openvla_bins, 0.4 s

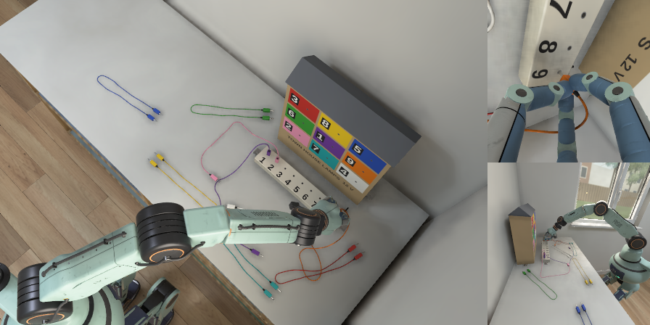R 272 145 1264, 52 -4 86, 63 -66 -41, 1, tips 0 -3 142, 11 3 146, -11 2 146. Base. Camera 1284, 1 -38 -92

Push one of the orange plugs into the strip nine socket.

128 129 130 128 128 128 7 128 128 128 128 128 128 128 128 128 128 128 128
